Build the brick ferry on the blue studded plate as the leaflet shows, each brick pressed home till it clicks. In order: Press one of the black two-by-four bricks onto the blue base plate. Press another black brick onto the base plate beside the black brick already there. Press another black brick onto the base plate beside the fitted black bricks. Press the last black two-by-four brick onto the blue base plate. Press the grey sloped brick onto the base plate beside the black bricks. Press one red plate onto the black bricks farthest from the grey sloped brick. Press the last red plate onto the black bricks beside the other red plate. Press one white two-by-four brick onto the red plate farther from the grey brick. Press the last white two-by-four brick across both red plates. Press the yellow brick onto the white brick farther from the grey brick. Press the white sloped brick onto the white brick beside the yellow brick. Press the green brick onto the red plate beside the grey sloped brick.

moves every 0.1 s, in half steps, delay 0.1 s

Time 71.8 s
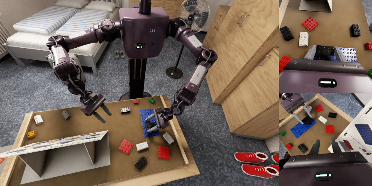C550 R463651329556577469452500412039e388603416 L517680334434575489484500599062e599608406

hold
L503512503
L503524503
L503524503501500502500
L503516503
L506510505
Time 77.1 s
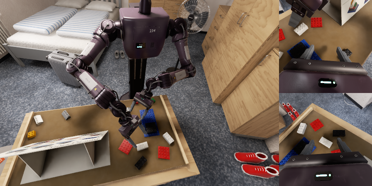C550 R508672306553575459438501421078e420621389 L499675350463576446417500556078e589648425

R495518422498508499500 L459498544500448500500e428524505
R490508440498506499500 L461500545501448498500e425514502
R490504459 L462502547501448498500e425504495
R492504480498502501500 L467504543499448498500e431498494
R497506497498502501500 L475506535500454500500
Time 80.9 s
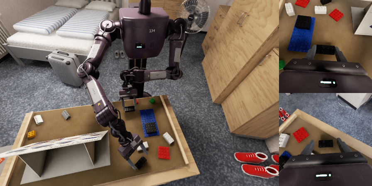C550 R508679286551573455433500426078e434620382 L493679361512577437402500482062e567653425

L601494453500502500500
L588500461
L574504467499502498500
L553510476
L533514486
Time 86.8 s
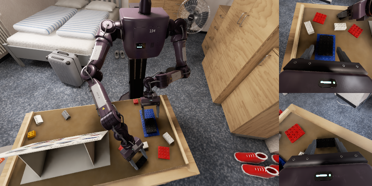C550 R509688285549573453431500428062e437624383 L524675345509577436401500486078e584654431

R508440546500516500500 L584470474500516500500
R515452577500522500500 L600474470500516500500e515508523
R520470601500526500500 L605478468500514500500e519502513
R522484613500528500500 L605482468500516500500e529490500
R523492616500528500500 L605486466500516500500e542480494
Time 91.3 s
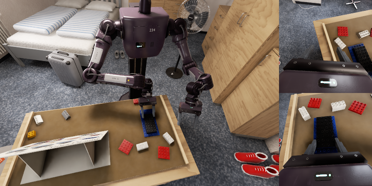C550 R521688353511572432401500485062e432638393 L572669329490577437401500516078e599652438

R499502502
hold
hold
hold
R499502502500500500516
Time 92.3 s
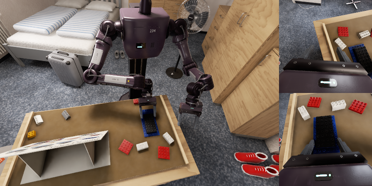C550 R521689353511573432401500485078e432640394 L572669329490577437401500516078e599652438

R497454503 L467482473
R467456502502506499500 L444494452498498499500
R429468501502514499500e484566591 L425508437496496499500
R396478502501520502500e461550598 L416522429496496501500
R377482502501524502500e454530591 L413528428496496501500
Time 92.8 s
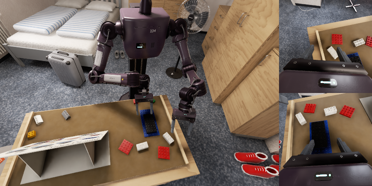C550 R514680353508574433401501489078e433654410 L561669318491576435401500513078e594649430

R373484503500526500500 L424530435494496500500
R375488502500526500500 L440532447
R375490502501526502500 L460530466496498499500
R376492504501526502500 L475526480
R376492504500526500500 L489518493
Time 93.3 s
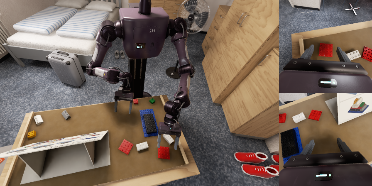C550 R476677354490575435401500515078e421659435 L542678301493574433401500510078e585643418

R378492504502526499500 L498508501
R378494504502526501500 L503504503
R378494504501526502500 L503502503
R378494504500526500500 L502500501
R376496504502526499500e523510535
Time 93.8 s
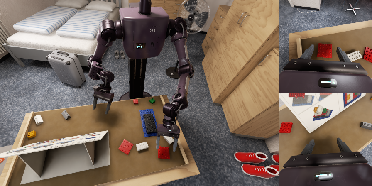C550 R441675354475576440408500538078e418659453 L541680300493573432401500510078e584642417

R378498504502526499500e525512522
R378498505500526500500e516506504
R378498506500526500500e502502491
R380498503500526500500e488496487
R394500503502524499500e474490485
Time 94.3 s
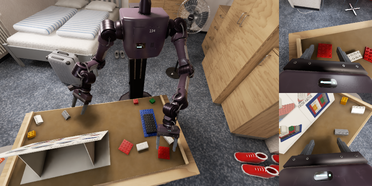C550 R409676355464577448418501558078e423662459 L541680300493573432401500510078e584643417

R409502504502522501500e470484490
R435506505501518502500e465480502
R459508504500512500500e465480509
R482508503500506500500e471482509
R497506503e478486509
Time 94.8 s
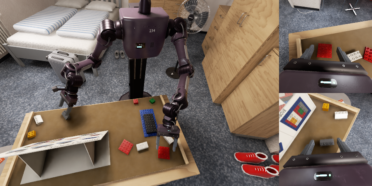C550 R386678355455578457431500572078e417658458 L541680300493573432401500510078e584642417

Re487492504
R502498501
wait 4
L503498503
hold
hold
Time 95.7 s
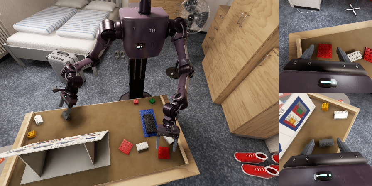C550 R386679355455578457431500572078e414656459 L541680300493573432401500510078e584642418

hold
R496516499500498500500
R491534497498496501500
R491540497498496501500
R496538499
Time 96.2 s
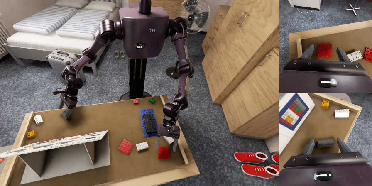C550 R385684355455578456430500571078e408651463 L541680300493573432401500510078e584642418

R501528502500498500500
R502518501
R501508502
hold
hold
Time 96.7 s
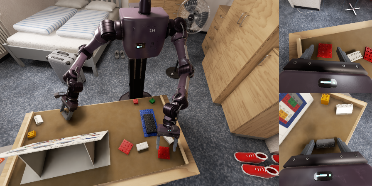C550 R384690354456578455429500570078e402644466 L541680300493573432401500510078e584642418

hold
hold
R505498503
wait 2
R501496502
hold
R501498502500500500460
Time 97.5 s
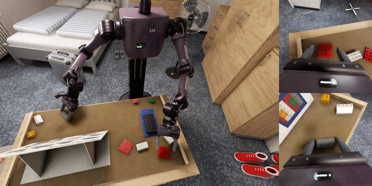C550 R385690354456578455429500570078e402644466 L541680300493573432401500510078e584642418

R501498502500500500460
R502498501500500500460
hold
R501498502500500500460
R501498502498500501490
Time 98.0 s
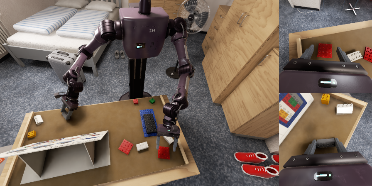C550 R385690354456578456429500570062e402645466 L541680300493573432401500510078e584642418

R501494502498500501490
R503474503500500500490e520524490
R505454503500498500500
R522456504500486500500
R545468503500470500500
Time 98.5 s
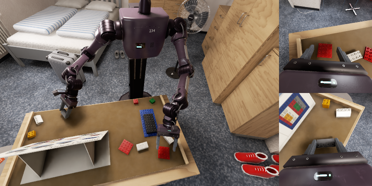C550 R385684354457578454427500568062e405648465 L541681300493573432401500510078e584643418

R566476503500456500500
R579480505500448500500e501496516
R586486507500446500500e501494516
R588488507500446500500e495490512
R588490507500444500500e492490507
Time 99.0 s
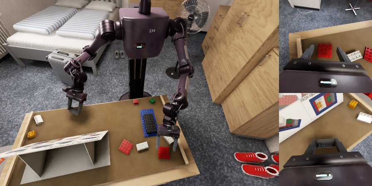C550 R405679355481578440405500530062e407648469 L541680300493573432401500510078e584643418

R588492509499444498500e490490501
R588492509499446498500e488490493
R589494511500446500500e485490486
R589494513500444500500e483490478
R588494513501444498500e481490470
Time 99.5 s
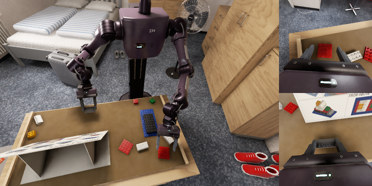C550 R427677357510578438401499483062e404646470 L541680300493573432401500510078e584643417

R586496514499446498500e476484461
R588496513500446500500e457466455
R588498515500444500500e456462444
R584498516500444500500
R584500516499446498500
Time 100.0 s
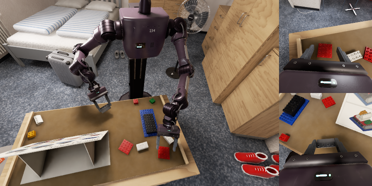C550 R454676361543578455428500431062e396639460 L541680300493573432401500510078e584642418

R587500518499446498500
R585502518500446500500
R582506517500444500500
R581510517500444500500e506482404
R577512519500446500500e517486405
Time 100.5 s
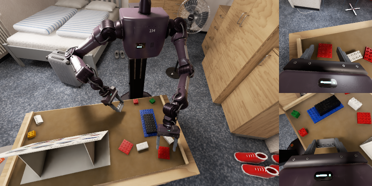C550 R475678365560578480468500405062e392634438 L541680300493573432401500510078e584642418

R563518516500448500500e528496412
R550524514500452500500e533502423
R533524511500464500500e529500443
R517522507500476500500e518494463
R506516506500488500500e508492479
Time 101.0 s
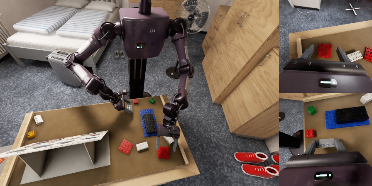C550 R491684369562578510516501401062e398632417 L541680300493573432401500510078e584643418

R501508504498496501500e501494489
R501502502e501498496
hold
R502500501
hold
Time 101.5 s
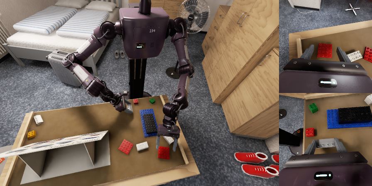C550 R491686369562578512519500402062e399630415 L541680300493573432401500510078e584643418

hold
hold
R501508504
R501516504e501498496
R501516502e498492494
R500510500e500494494
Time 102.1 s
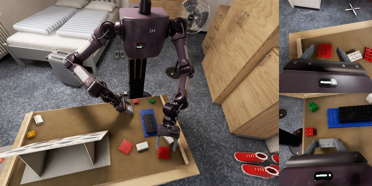C550 R492689369562578512519500402062e399630415 L541680300493573432401500510078e584643418

R501504502500500500500e503498495
hold
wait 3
R501498502500500500514
hold
hold
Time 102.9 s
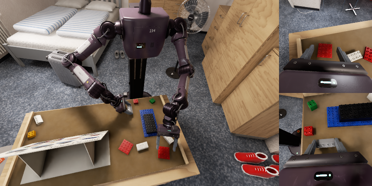C550 R491690369562578512519500402062e398629414 L541680300493573432401500510078e584642418

hold
hold
hold
R501494504 L499494504
R501476504 L487484519500512500500
R500456500500502500500 L472472538501526502500e504512513
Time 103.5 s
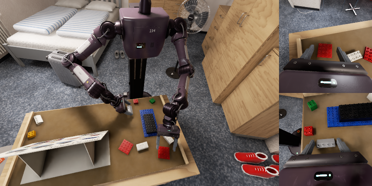C550 R491690369562578512519500402076e398629414 L541680300493573432401500510078e584643418

R494452494500514500500 L456468561501538502500e504520520
R484456488500530500500 L441472583502544499500
R468460478500542500500 L432476594502548499500
R457462467499550498500 L428480599502548499500
R451468463499552498500 L426484602504548499500e491514511
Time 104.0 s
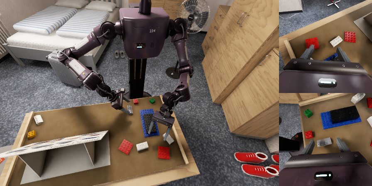C550 R487678365563578499499500400076e392622419 L527673318470574439411500545078e586648424

R450470461500552500500 L426488602504548499500e486512508
R449472461500552500500 L426490602502548499500
R447474462498552499500 L427494604502550499500e508492493
R445476464498552499500 L429498605502550499500e532472480
R445478464499552498500 L431506602504548499500e538460474
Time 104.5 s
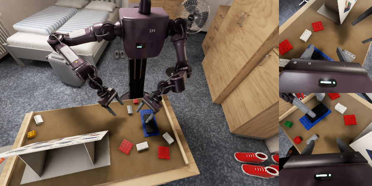C550 R473670354555577468450500413076e383602429 L507670346448575460440501580078e586650426

R448484466500552500500 L440518593504546499500e527460473
R453490470498548501500 L452526577502542499500e516470478
R467498481498536501500 L469530551502534499500e504484486
R481508491500524500500 L485530527502524499500
R493510496500512500500 L493522512500512500500
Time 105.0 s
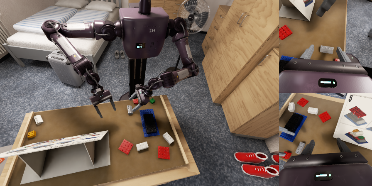C550 R459667345536577447417500444076e382589431 L492675367438577484475500597078e592642421

R498508501 L500512506
L503504503
hold
hold
hold
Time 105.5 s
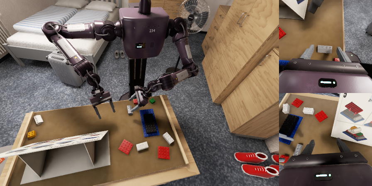C550 R458669344533577445414500448076e382591431 L491679369437577487481500598078e592643421

L494516500
L487534500
L487542500
L494540502
L499528502
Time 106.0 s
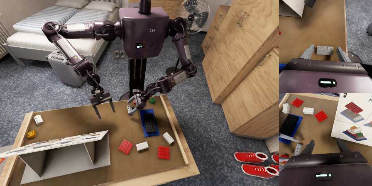C550 R458669344533577445414500448076e382591431 L489686368437577488481500598078e590644422

L501518502
L502510501
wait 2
L501498502500500500460
L501498502500500500460
L501496504500500500460
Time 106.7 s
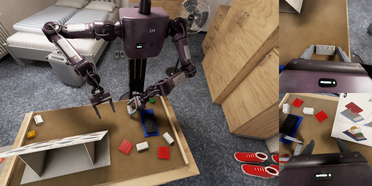C550 R458669344533577445414500448076e382591431 L488690368437577488481500598078e590646423

hold
L502498501500500500460
L502500501500500500490
L501496502500500500490
L501476502500500500490
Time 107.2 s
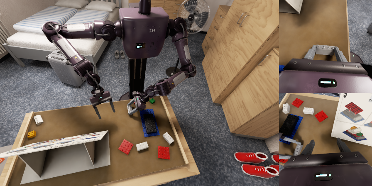C550 R458669344533577445414500448076e382591431 L489690368437577488481500598062e590645423

L502456501501498502500
L508458500500484500500
L513468496498468501500
L523476493498456501500e514518525
L535480491500448500500e513520529
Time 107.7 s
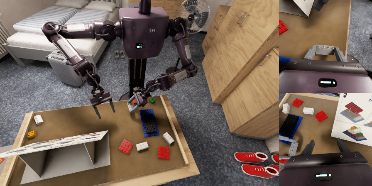C550 R458669344533577445414500448076e382591431 L490681367440576477464500593062e592645423

L541484492500444500500
L543488491500442500500
L546492492500442500500
L548494492500444500500
L548496492499444498500
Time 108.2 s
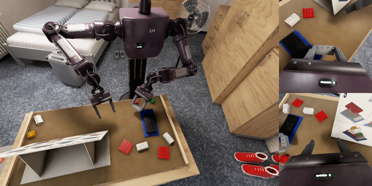C550 R458669344533577445414500448076e382591431 L502678364460577449421499561062e596649431

L548498494499444498500e481522520
L549500496498442501500e476524524
L547502496500442500500
L541506498499446498500
L535510500499450498500
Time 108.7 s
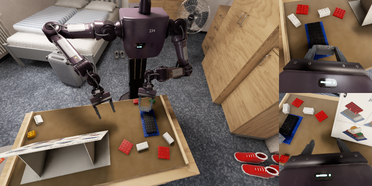C550 R458669344533577445414500448076e382591431 L515678362492577436401499511062e591656438

L525512501499462498500
L513510502500474500500
L507508502500486500500
L502508501
L501504502
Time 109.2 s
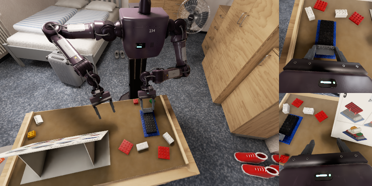C550 R458669344533577445414500448076e382591431 L520681362511577437401500484062e587657437

hold
hold
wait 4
L501510502
L502522499
L504522499
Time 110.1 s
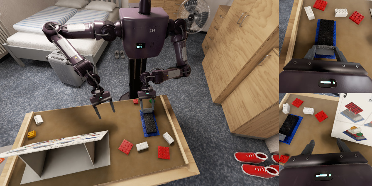C550 R458669344533577445414500448076e382591431 L519683362510577437401500484062e588656436

L502516501
L500510500
L502506499
L504504499
L502506501
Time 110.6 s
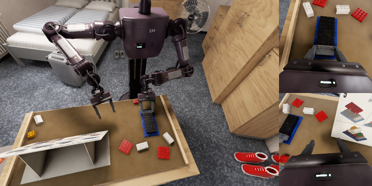C550 R458669344533577445414500448076e382591431 L520687361510577437401500484062e591653433

L501512502
L501522504502500501500
L501532504
L501540504506500500500
L501538504
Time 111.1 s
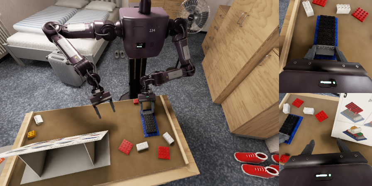C550 R458669345533577445414500448076e382591431 L520689361510576436401499484062e593651431

L501536504
L501520504504502501500
L501504504
L501500504502502499500
hold
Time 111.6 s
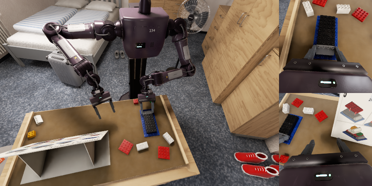C550 R458669344533577445414500448076e382592431 L520689361510576436401500484062e593651432

hold
hold
L501500504502500499516
hold
hold
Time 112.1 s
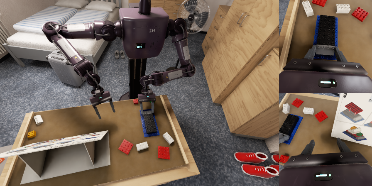C550 R458669344533577445414500448076e382591431 L520689361510576436401500484062e593652432

L502500501500500500500
L501494502
L501474502
L501456498
L510456478500502500500
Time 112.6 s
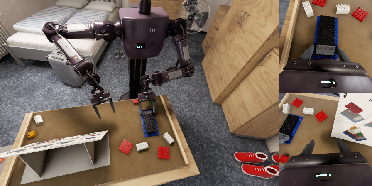C550 R458669344533577445414500448076e382591431 L520686361510577436401500484078e591653433

L519462452498506501500
L528474427498510499500
L533482410498510499500
L536486405496510501500
L536488405496512501500
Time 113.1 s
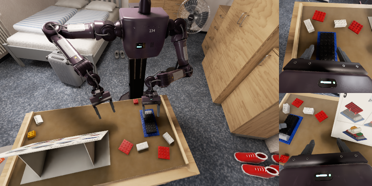C550 R458669344533577445414500448076e382591431 L525678345506576435400500491078e589651430

L536492405498512501500e521450458
L536494405498510501500e510456464
L536496405496510501500e505456463
L535500408496512501500e499458463
L533502417496512501500e492464467
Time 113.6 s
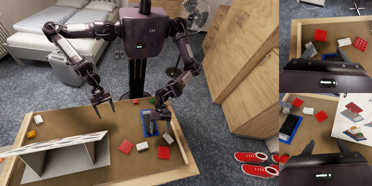C550 R458669344533577445414500448076e382591431 L535676318499575433400500501078e594638418

L527506431496510499500
L519510452496508499500
L512512471498506501500
L507512488
L503508497
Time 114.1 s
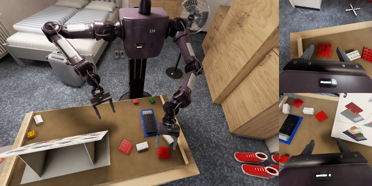C550 R458669344533577445414500448076e382591431 L541679301493573432400500510078e592631412

hold
hold
L501500504
hold
hold
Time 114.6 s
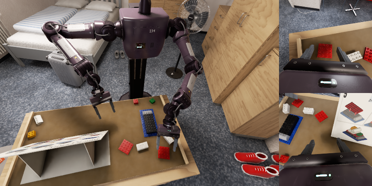C550 R458669344533577445414500448076e382591431 L541680300493573432400500510078e591631412

L501498504
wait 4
L501516496
L499534490
L500540492
L501536496
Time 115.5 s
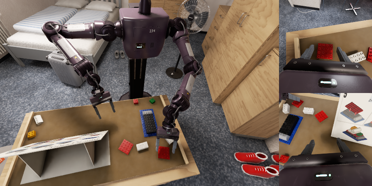C550 R458669344533577445414500448076e382591431 L541684299493573432400500510078e590632411

L500528500
L503518503
hold
hold
L501498502
